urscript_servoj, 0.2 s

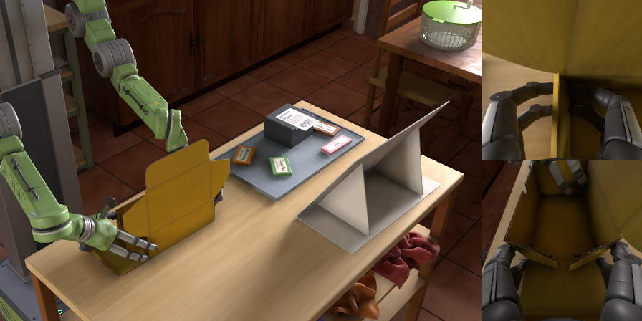R joints 10 8 50 22 84 -108 22, 560 -90 32, 3 76 -65, 100 -4 0, 126, tips 18 -74 146, 18 79 145, -18 67 147, -18 -66 147. L joints -11 -24 79 29 8 -54 114, 621 117 28, 62 -3 -79, -6 -100 0, 14, tips 18 14 128, 18 -15 127, -18 -15 127, -18 18 128. Torso joints 745. Base. Camera 1497 -717 1068, -55 60 -59, 73 69 3
servoj([0.1760, 0.1413, 0.8645, 0.3845, 1.4630, -1.8881, 0.3817]) # right
rq_move(0) # right
set_thumb([0.018, -0.074, 0.146]) # right
set_index([0.018, 0.079, 0.145]) # right
set_middle([-0.018, 0.067, 0.147]) # right
set_ring([-0.018, -0.066, 0.147]) # right
servoj([-0.1849, -0.4146, 1.3814, 0.5065, 0.1416, -0.9483, 1.9978]) # left
rq_move(227) # left
set_thumb([0.018, 0.014, 0.128]) # left
set_index([0.018, -0.015, 0.127]) # left
set_middle([-0.018, -0.015, 0.127]) # left
set_ring([-0.018, 0.018, 0.128]) # left
set_torso([0.745])
set_base([0.000, 0.000, 0.0000])

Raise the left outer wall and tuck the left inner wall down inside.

rq_move(10) # right
set_thumb([0.018, -0.072, 0.147]) # right
set_index([0.018, 0.076, 0.146]) # right
set_ring([-0.018, -0.065, 0.147]) # right
servoj([-0.1802, -0.4166, 1.3658, 0.5061, 0.1345, -0.9270, 1.9878]) # left
rq_move(255) # left
set_thumb([0.018, 0.007, 0.123]) # left
set_index([0.018, 0.002, 0.119]) # left
set_middle([-0.018, -0.001, 0.120]) # left
set_ring([-0.018, -0.001, 0.119]) # left
set_base([0.000, 0.000, -0.0001])
